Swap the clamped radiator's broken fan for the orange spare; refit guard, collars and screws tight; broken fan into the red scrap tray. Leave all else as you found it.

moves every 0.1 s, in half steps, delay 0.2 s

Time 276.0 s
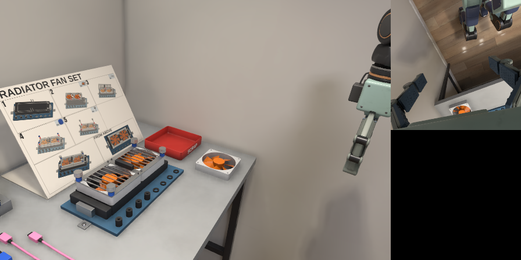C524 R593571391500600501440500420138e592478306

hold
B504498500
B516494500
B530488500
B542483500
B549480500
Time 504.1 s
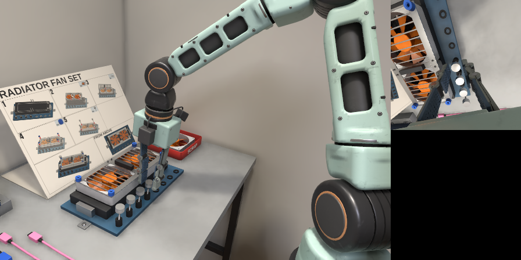C524 R477605408490599506589511455030e553488380

hold
hold
hold
R500498500
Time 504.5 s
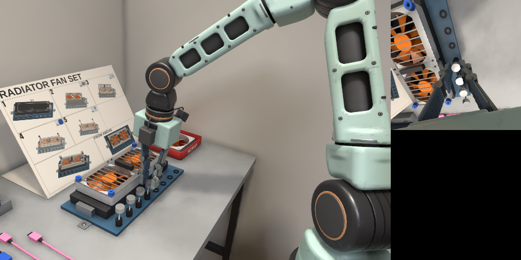C524 R477606408490599506589512455020e553488380

R500484500
R502464499501496497500
R504442499499478492500
R503430497496462489500
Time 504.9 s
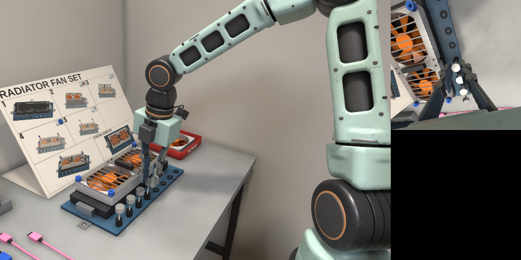C524 R477603408490599506589512456019e554488379

R502432499495458487500
R503444503495458487500
R502466516496460491500
R504484535499458496500e508518540
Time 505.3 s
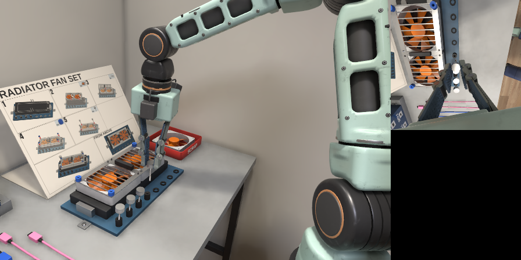C524 R478589408497600503598504480019e556486377

R507496564499442498500e514528559
R508500591500424500500e513540570
R509502603500412500500
R510500601500412500500
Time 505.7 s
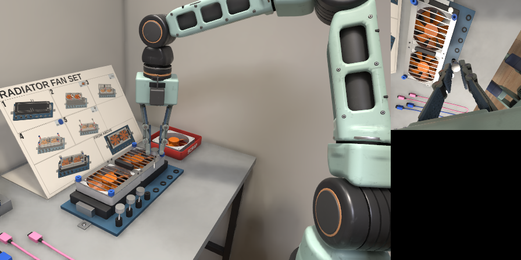C524 R479585418500600501598500521019e558490385

R510500588502422499500
R507504570502438499500
R503510542503460501500
R501514521503480501500
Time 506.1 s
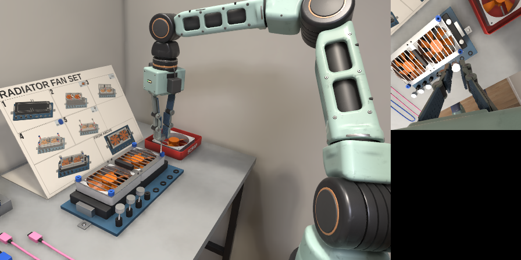C524 R481585439500600500568500573019e560501401

R500510506
R501504502
R500500500500500500500
hold
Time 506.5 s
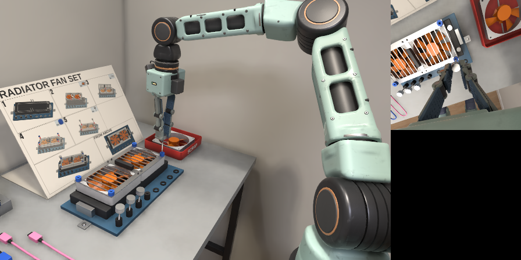C524 R482588443500600501557499582019e560505405

hold
R500506500
R502514499
R502516499
R500516500
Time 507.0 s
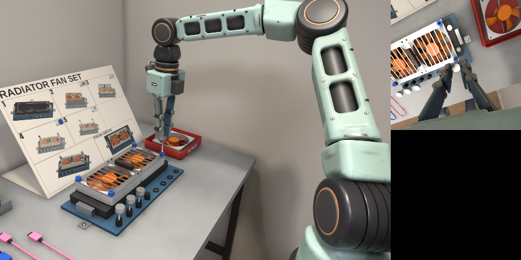C524 R482589443500600501557499582019e560505405

R500516500
R500516500
hold
hold
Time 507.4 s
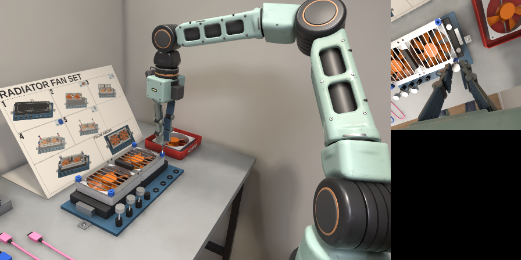C524 R482592443500600501557499582019e560506406

R499500498
hold
R500502500
R500512500
R500524500
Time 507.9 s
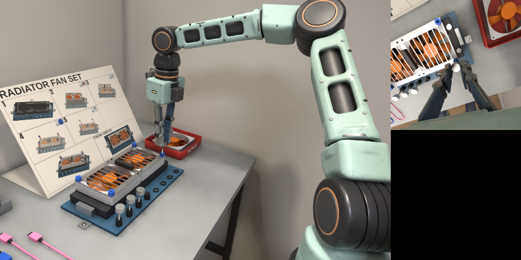C524 R482593443500600501557499582019e560506406

R500526500500508500500
R500522500500520500500
R500510500500540500500
R500502500500562500500
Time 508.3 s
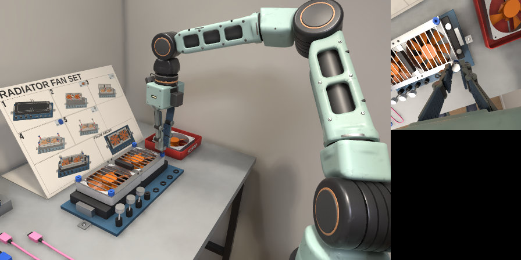C524 R482597443500600501559499581019e560507407

R500502500500586500500
R500502500500602500500e485482482
R500502500500610500500
R500502500498612501500
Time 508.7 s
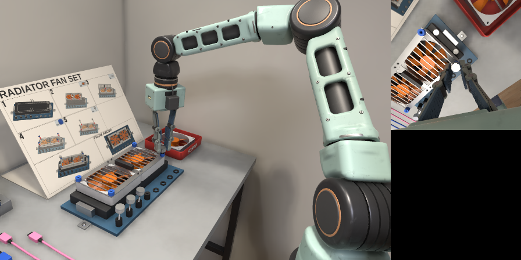C524 R482598443500600501589500546019e557505404

R500502500500610500500
R502502499500610500500
R502502499500610500500
R502502499500610500500
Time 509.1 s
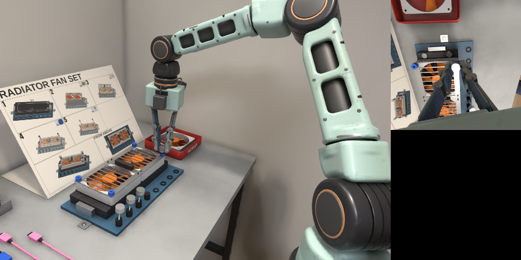C524 R482598443500600501594500465019e553501399

R502502499500610500500e484490480
R502502499500610500500
R502502499500610500500
R502502499500610500500
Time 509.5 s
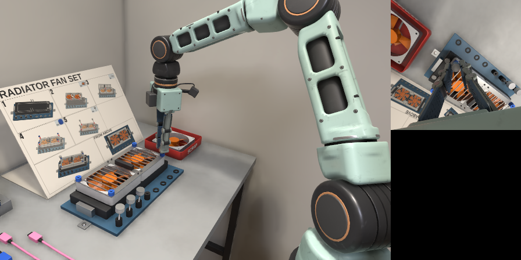C524 R482598443500600501535501406019e548498394

R502502499500610500500
R502502499500612500500
R502502499500612500500
R502502499498610501500e485498489
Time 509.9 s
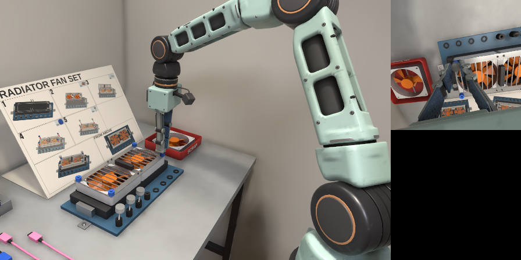C524 R482598443499600501454501411019e544496390

R502502499498610501500
R500500500498612501500
R500500500500612500500
R500500500500610500500
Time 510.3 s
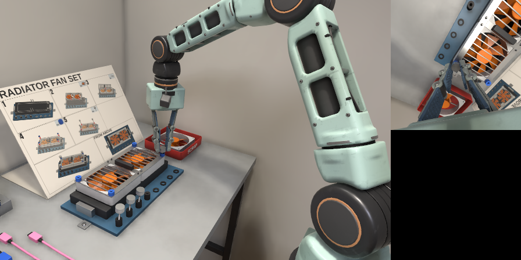C524 R482598443499600501403500475019e540495386

R500500500500608500500
R500500500500610500500e487498488
R500500500500610500500
R500500500500610500500
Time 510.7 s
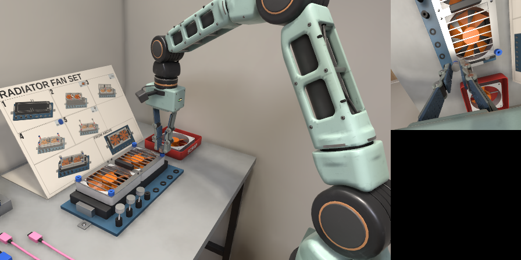C524 R482598443500600501417499556019e536494382

R500500500500612500500
R500500500500612500500
R500500500500608500500
R500500500500602500500
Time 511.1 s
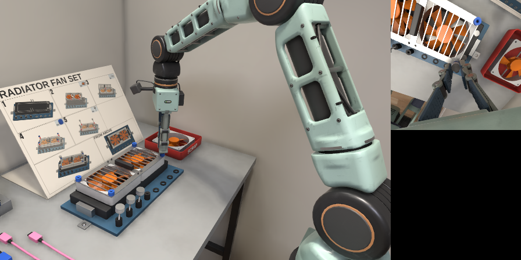C524 R482598443500600501487499599019e532494379

R500500500500586500500
R500500500500566500500
R500500500500538500500
hold
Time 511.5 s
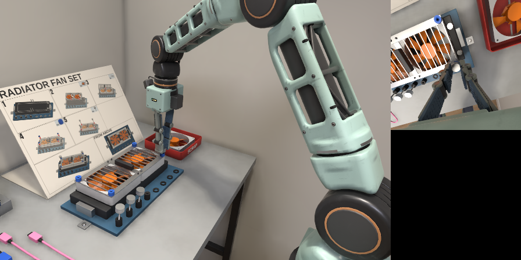C524 R482598443500600501559499581019e528495376

hold
R500500500500492500510
R500500500500478500500e512498508
R500500500500442500500
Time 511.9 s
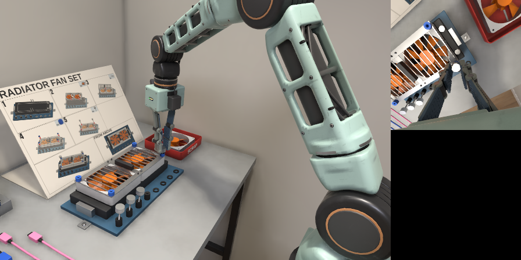C524 R482598443500600501572499570019e527495375

R501500502500406500500
R500502500500390500500
R500500500500388500500
R500500500500388500500
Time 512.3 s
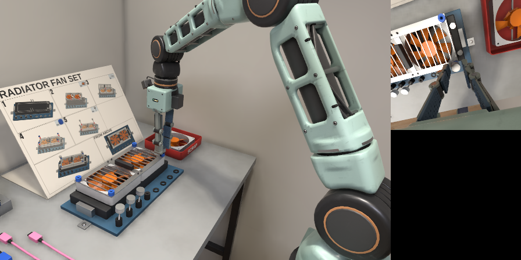C524 R482598443500600501536499593029e530494378

R500500500500386500500
R500500500500386500500
R500500500500388500500
R500500500500386500500
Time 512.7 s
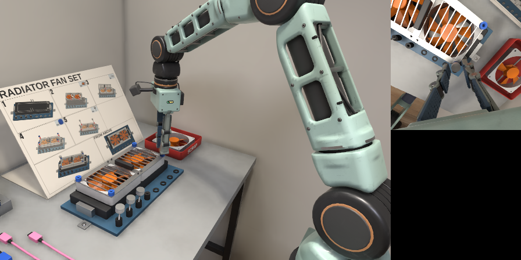C524 R482599443500600501453499588029e534494381

R500500500500388500500e522504519
R500500500500386500500
R500500500500386500500
R500500500500388500500
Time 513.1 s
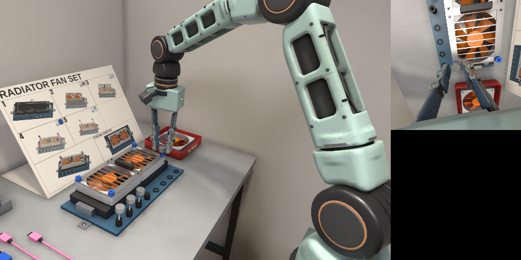C524 R482598443499600501402499522029e538494384

R500500500502386499500
R500500500502386499500
R500500500499386498500e522508524
R501500502499388498500
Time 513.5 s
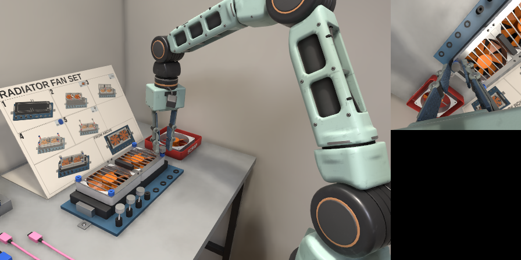C524 R482598443499600501420500440029e542495388

R501500502500388500500
R499500498500386500500
R502502499500388500500
R500500500500388500500
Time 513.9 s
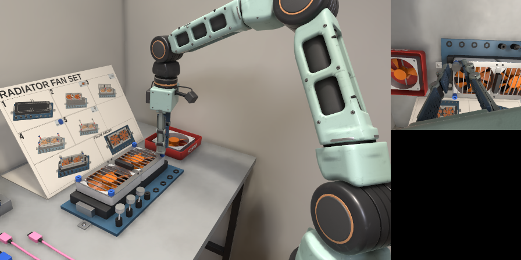C524 R482598443500600501494501400029e546497392

R500500500500386500500
R500500500500388500500e525516527
R500500500500388500500
R500500500500386500500
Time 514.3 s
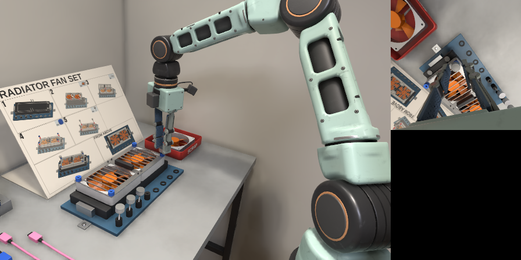C524 R482598443500600501572501431029e550499397

R500500500502388499500
R500500500500388500500
R500500500500388500500
R501502502500388500500e524526529
